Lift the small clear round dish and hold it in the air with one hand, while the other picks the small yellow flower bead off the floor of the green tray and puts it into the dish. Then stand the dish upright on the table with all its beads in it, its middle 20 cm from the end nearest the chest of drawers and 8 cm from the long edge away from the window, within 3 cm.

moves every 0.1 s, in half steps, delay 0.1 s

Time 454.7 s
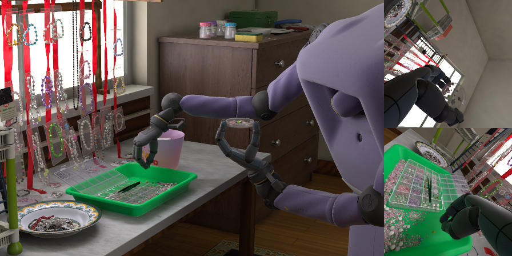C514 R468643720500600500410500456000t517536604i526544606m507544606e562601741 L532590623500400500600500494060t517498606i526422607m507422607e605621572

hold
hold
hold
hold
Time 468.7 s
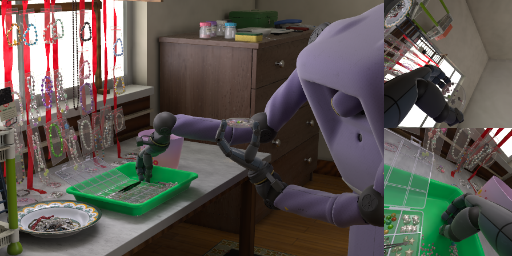C514 R468654722498599488456510589010t517527606i526553606m507553606e557612712 L532590623500400500600500494060t517498606i526422607m507422607e605621573

hold
Rt500506500i500495500m500495500
hold
Rt500506500i500495500m500495500
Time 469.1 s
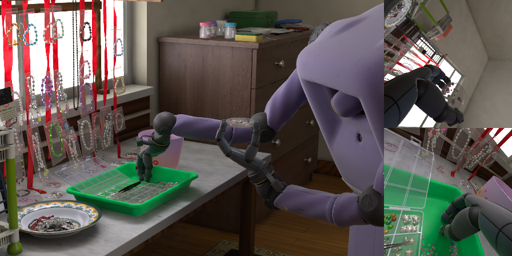C514 R468654722498599488456510589006t517529606i526551607m507551607e557612712 L532590623500400500600500494060t517498606i526422607m507422607e605621573

Rt500506499i500495500m500495500
Rt500502499i500499500m500499500
Rt500508497i500496498m500498499
hold
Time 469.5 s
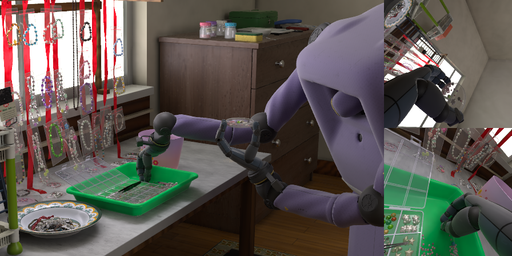C514 R468654722498599488456510589000t517535605i526547606m507547606e557612712 L532590623500400500600500494060t517498606i526422607m507422607e605621573

hold
Rt500504499
hold
hold
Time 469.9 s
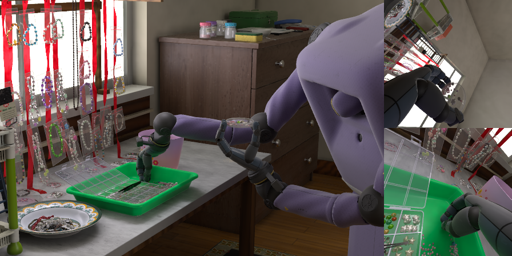C514 R468654722498599488456510589000t517537605i526546606m507546606e557612712 L532590623500400500600500494060t517498606i526422607m507422607e605621573

hold
hold
hold
hold
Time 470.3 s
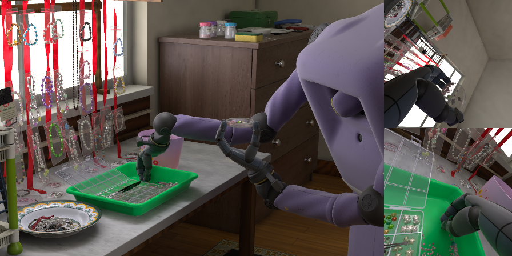C514 R468654722498599488456510589000t517537605i526546606m507546606e557612712 L532590623500400500600500494060t517498606i526422607m507422607e605621573

hold
hold
hold
hold
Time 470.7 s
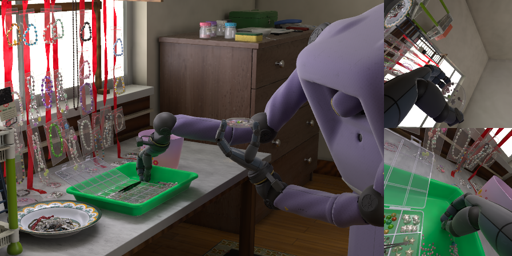C514 R468654722498599488456510589000t517537605i526546606m507546606e557612712 L532590623500400500600500494060t517498606i526422607m507422607e605621573

hold
hold
hold
hold
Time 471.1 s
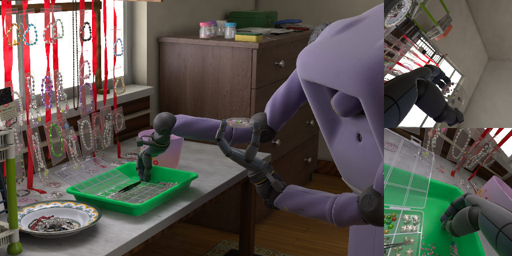C514 R468654722498599488456510589000t517537605i526546606m507546606e557612712 L532590623500400500600500494060t517498606i526422607m507422607e605621573

hold
hold
hold
hold
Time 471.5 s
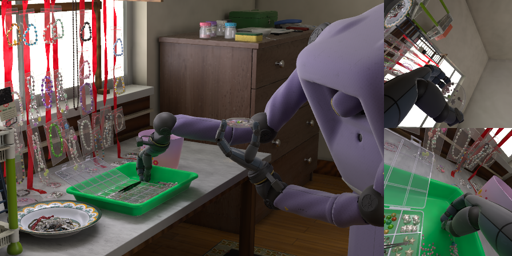C514 R468654722498599488456510589000t517537605i526546606m507546606e557612712 L532590623500400500600500494060t517498606i526422607m507422607e605621573

hold
hold
hold
hold
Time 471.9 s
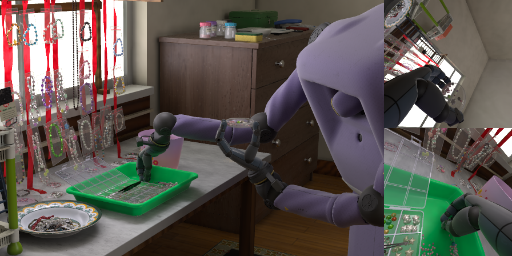C514 R468654722498599488456510589000t517537605i526546606m507546606e557612712 L532590623500400500600500494060t517498606i526422607m507422607e605621573

hold
hold
hold
hold
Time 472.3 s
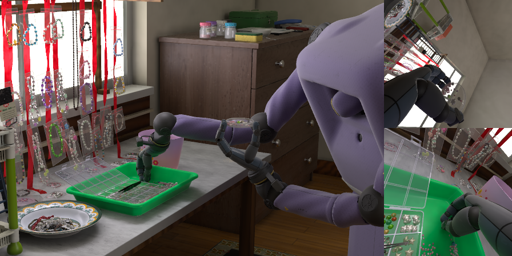C514 R468654722498599488456510589000t517537605i526546606m507546606e557612712 L532590623500400500600500494060t517498606i526422607m507422607e605621573

hold
hold
hold
hold
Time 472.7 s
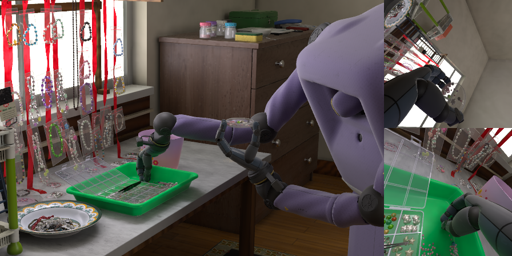C514 R468654722498599488456510589000t517537605i526546606m507546606e557612712 L532590623500400500600500494060t517498606i526422607m507422607e605621573

hold
hold
hold
hold
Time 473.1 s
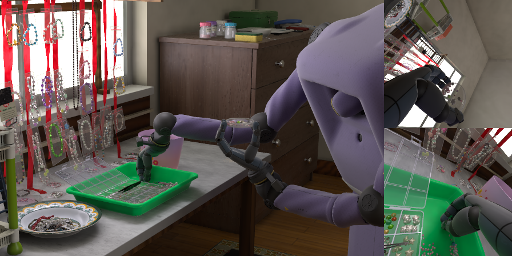C514 R468654722498599488456510589000t517537605i526546606m507546606e557612712 L532590623500400500600500494060t517498606i526422607m507422607e605621573

hold
hold
hold
hold
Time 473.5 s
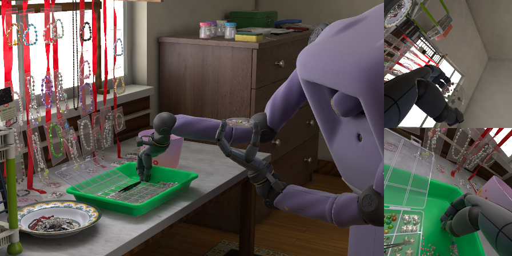C514 R468654722498599488456510589000t517537605i526546606m507546606e557612712 L532590623500400500600500494060t517498606i526422607m507422607e605621573

hold
hold
hold
hold
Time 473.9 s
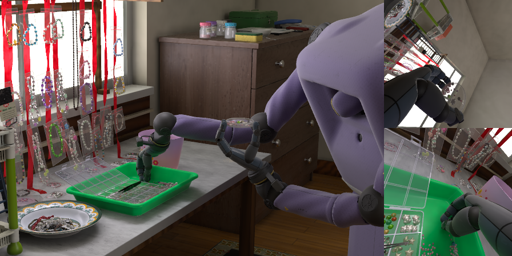C514 R468654722498599488456510589000t517537605i526546606m507546606e557612712 L532590623500400500600500494060t517498606i526422607m507422607e605621573

hold
hold
hold
hold
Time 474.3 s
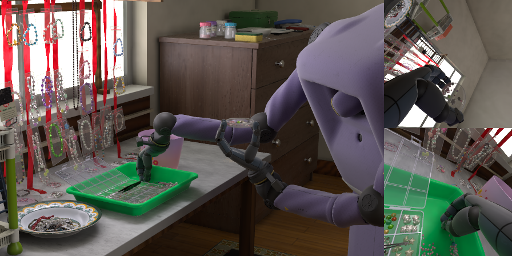C514 R468654722498599488456510589000t517537605i526546606m507546606e557612712 L532590623500400500600500494060t517498606i526422607m507422607e605621573

hold
hold
hold
hold
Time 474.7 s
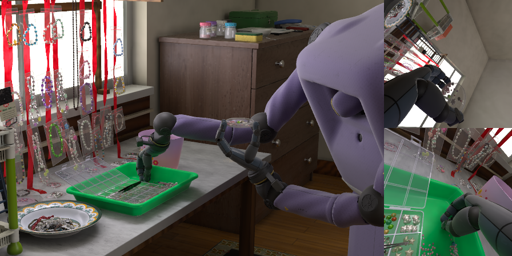C514 R468654722498599488456510589000t517537605i526546606m507546606e557612712 L532590623500400500600500494060t517498606i526422607m507422607e605621573

hold
hold
hold
hold
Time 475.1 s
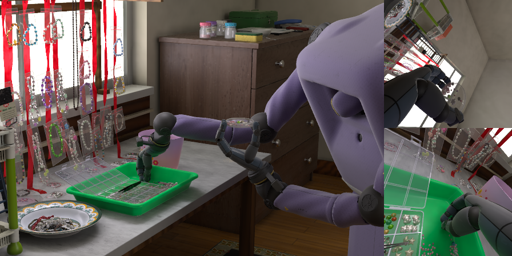C514 R468654722498599488456510589000t517537605i526546606m507546606e557612712 L532590623500400500600500494060t517498606i526422607m507422607e605621573

hold
hold
hold
hold
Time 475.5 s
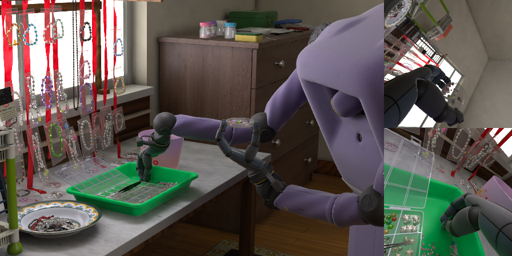C514 R468654722498599488456510589000t517537605i526546606m507546606e557612712 L532590623500400500600500494060t517498606i526422607m507422607e605621573

hold
hold
hold
hold
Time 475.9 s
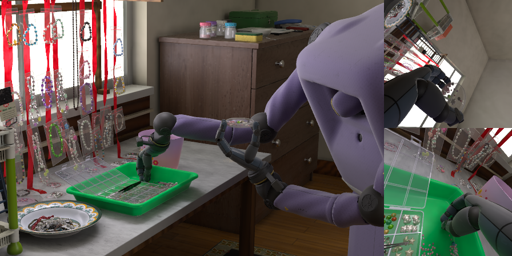C514 R468654722498599488456510589000t517537605i526546606m507546606e557612712 L532590623500400500600500494060t517498606i526422607m507422607e605621573

hold
hold
hold
hold
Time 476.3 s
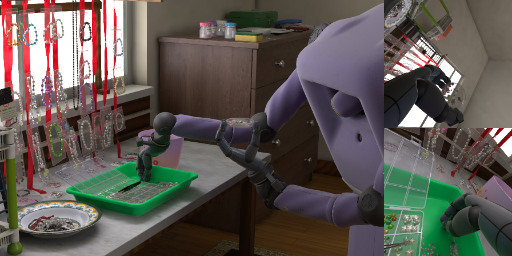C514 R468654722498599488456510589000t517537605i526546606m507546606e557612712 L532590623500400500600500494060t517498606i526422607m507422607e605621573

hold
hold
hold
hold
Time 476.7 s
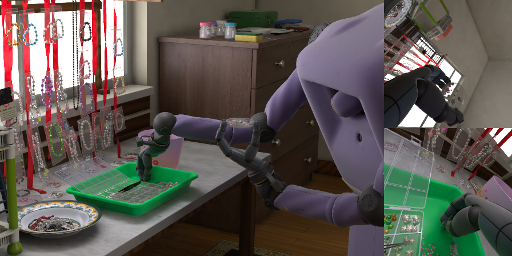C514 R468654722498599488456510589000t517537605i526546606m507546606e557612712 L532590623500400500600500494060t517498606i526422607m507422607e605621573

hold
hold
hold
hold
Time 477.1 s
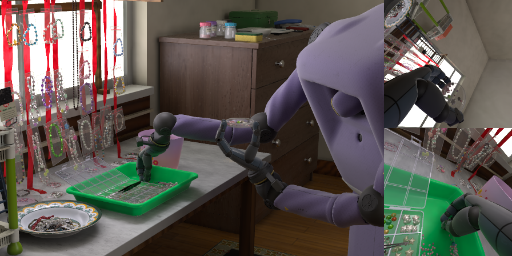C514 R468654722498599488456510589000t517537605i526546606m507546606e557612712 L532590623500400500600500494060t517498606i526422607m507422607e605621573

hold
hold
hold
hold
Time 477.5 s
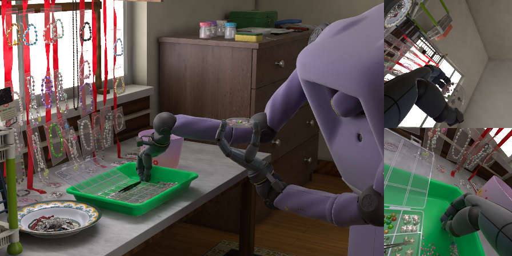C514 R468654722498599488456510589000t517537605i526546606m507546606e557612712 L532590623500400500600500494060t517498606i526422607m507422607e605621573

hold
hold
hold
hold
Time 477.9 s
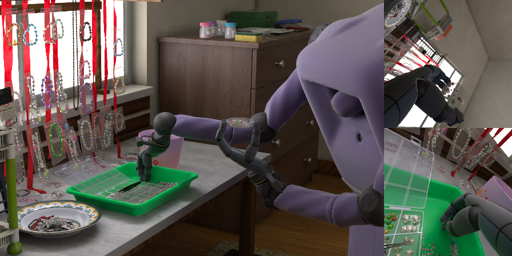C514 R468654722498599488456510589000t517537605i526546606m507546606e557612712 L532590623500400500600500494060t517498606i526422607m507422607e605621573

hold
hold
hold
hold
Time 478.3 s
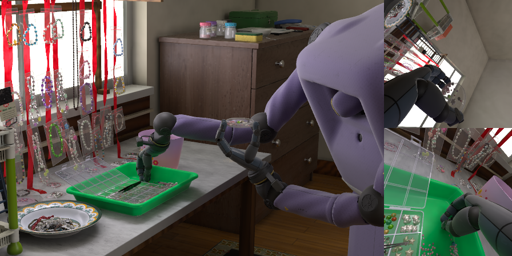C514 R468654722498599488456510589000t517537605i526546606m507546606e557612712 L532590623500400500600500494060t517498606i526422607m507422607e605621573

hold
hold
hold
hold
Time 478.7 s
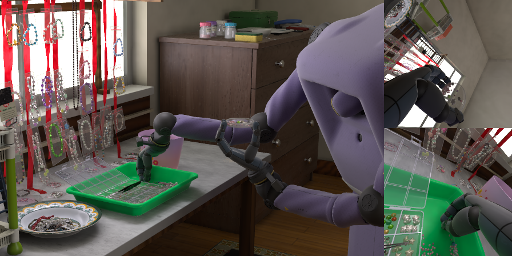C514 R468654722498599488456510589000t517537605i526546606m507546606e557612712 L532590623500400500600500494060t517498606i526422607m507422607e605621573

hold
hold
hold
hold
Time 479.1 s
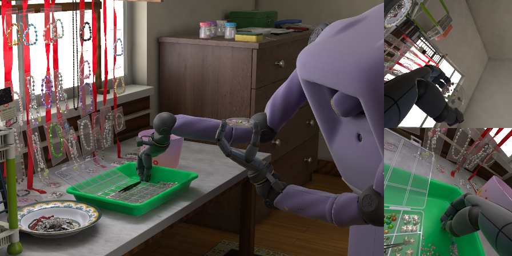C514 R468654722498599488456510589000t517537605i526546606m507546606e557612712 L532590623500400500600500494060t517498606i526422607m507422607e605621573

hold
hold
hold
hold
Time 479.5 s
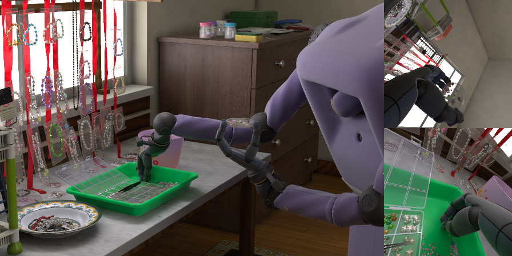C514 R468654722498599488456510589000t517537605i526546606m507546606e557612712 L532590623500400500600500494060t517498606i526422607m507422607e605621573

hold
hold
hold
hold
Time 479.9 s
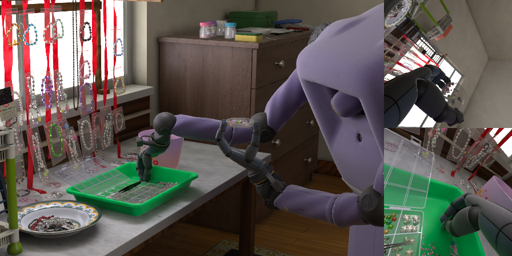C514 R468654722498599488456510589000t517537605i526546606m507546606e557612712 L532590623500400500600500494060t517498606i526422607m507422607e605621573

hold
hold
hold
hold
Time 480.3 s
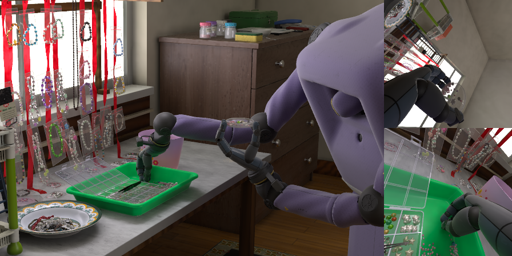C514 R468654722498599488456510589000t517537605i526546606m507546606e557612712 L532590623500400500600500494060t517498606i526422607m507422607e605621573

hold
hold
hold
hold
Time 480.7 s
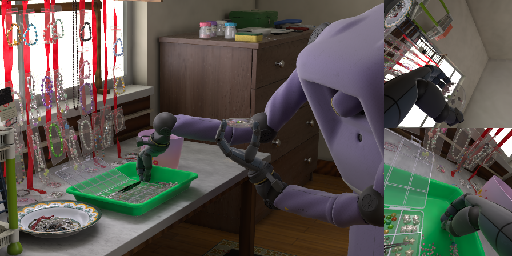C514 R468654722498599488456510589000t517537605i526546606m507546606e557612712 L532590623500400500600500494060t517498606i526422607m507422607e605621573

hold
hold
hold
hold
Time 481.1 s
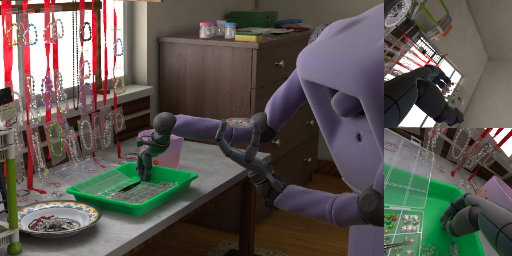C514 R468654722498599488456510589000t517537605i526546606m507546606e557612712 L532590623500400500600500494060t517498606i526422607m507422607e605621573

hold
hold
hold
hold
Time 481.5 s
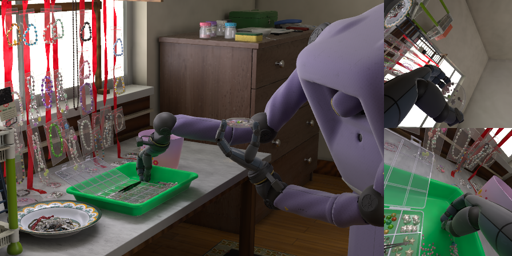C514 R468654722498599488456510589000t517537605i526546606m507546606e557612712 L532590623500400500600500494060t517498606i526422607m507422607e605621573

hold
hold
hold
hold
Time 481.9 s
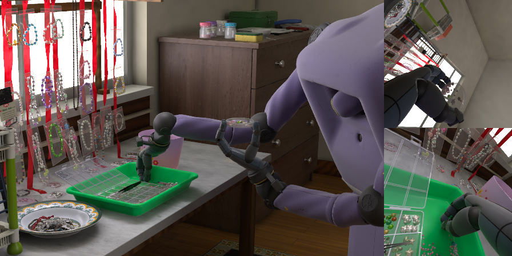C514 R468654722498599488456510589000t517537605i526546606m507546606e557612712 L532590623500400500600500494060t517498606i526422607m507422607e605621573

hold
hold
hold
hold
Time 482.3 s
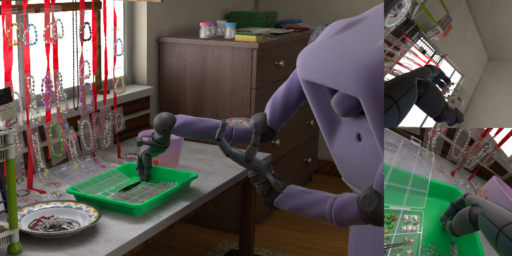C514 R468654722498599488456510589000t517537605i526546606m507546606e557612712 L532590623500400500600500494060t517498606i526422607m507422607e605621573

hold
hold
hold
hold
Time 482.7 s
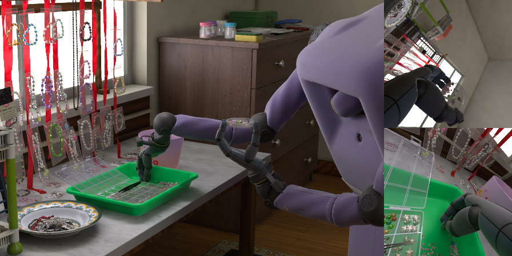C514 R468654722498599488456510589000t517537605i526546606m507546606e557612712 L532590623500400500600500494060t517498606i526422607m507422607e605621573

hold
hold
hold
hold
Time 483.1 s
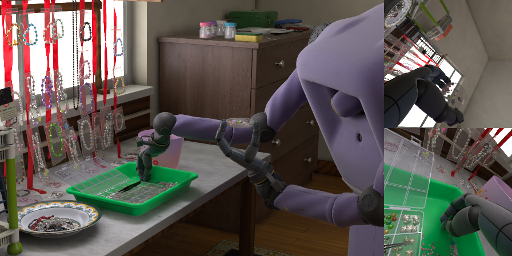C514 R468654722498599488456510589000t517537605i526546606m507546606e557612712 L532590623500400500600500494060t517498606i526422607m507422607e605621573

hold
hold
hold
hold
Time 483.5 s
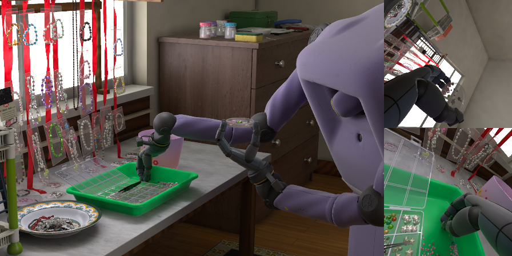C514 R468654722498599488456510589000t517537605i526546606m507546606e557612712 L532590623500400500600500494060t517498606i526422607m507422607e605621573

hold
hold
hold
hold
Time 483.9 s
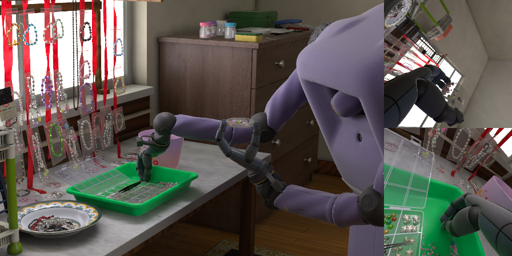C514 R468654722498599488456510589000t517537605i526546606m507546606e557612712 L532590623500400500600500494060t517498606i526422607m507422607e605621573

hold
hold
R502496499
R502492499
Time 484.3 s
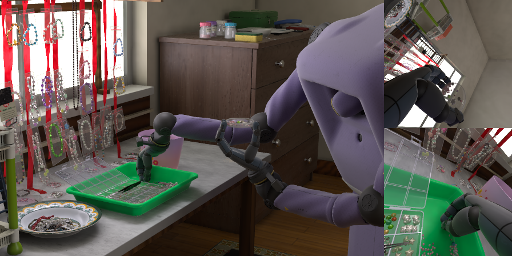C514 R468654722498599488456510589000t517537605i526546606m507546606e557612712 L532590623500400500600500494060t517498606i526422607m507422607e605621573

R503486500t500505499i500497499m500499500
R502480503t501506498i500496498m500498499
R502476503i500495498
R502470503t501507497m500497499
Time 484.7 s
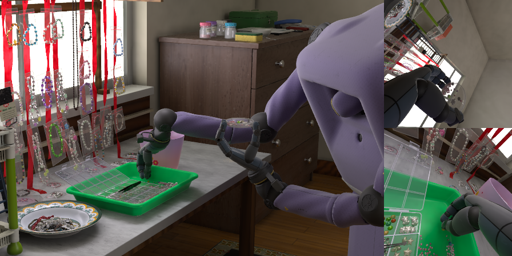C514 R469652722498599488456510589000t517538605i526546606m507546606e557612713 L532590623500400500600500494060t517498606i526422607m507422607e605621573

R505466504t501508497i500494497
R505470504498498501500t501509496i500493497m500497499
R504476502t501506498i500495498m500498500
R503486500499500498500t500501500i500499500m500501500
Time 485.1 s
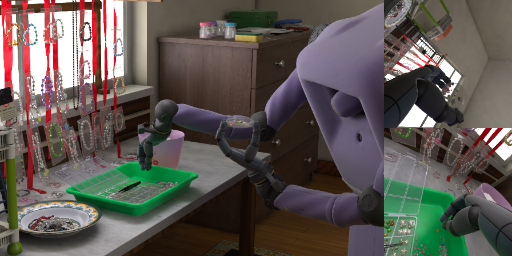C514 R469644723498599487455510589000t517539604i526546606m507546606e557612714 L532590623500400500600500494060t517498606i526422607m507422607e605621573

Rm500501500
Rm500499500
Rm500499500
Ri500498499
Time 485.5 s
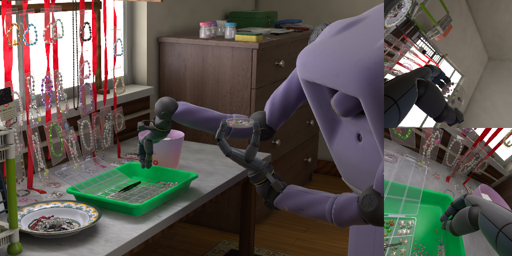C514 R469643723499599487455511589000t517537605i526547606m507547606e557611714 L532590623500400500600500494060t517498606i526422607m507422607e605621573

hold
hold
hold
hold
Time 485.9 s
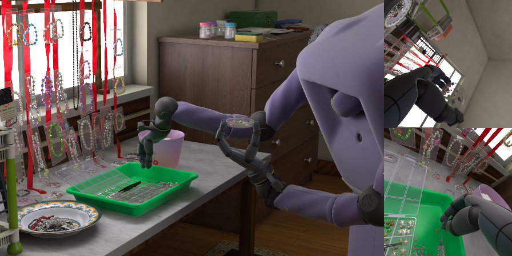C514 R469643723499599487455511589000t517537605i526546606m507546606e557611714 L532590623500400500600500494060t517498606i526422607m507422607e605621573

hold
hold
hold
hold
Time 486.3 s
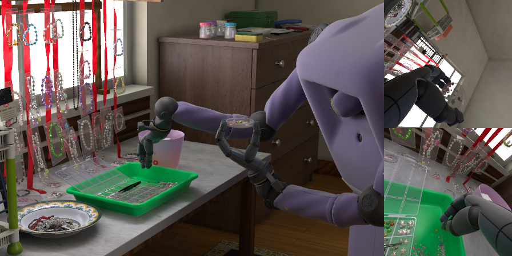C514 R469643723499599487455511589000t517537605i526546606m507546606e557611714 L532590623500400500600500494060t517498606i526422607m507422607e605621573

hold
hold
hold
hold
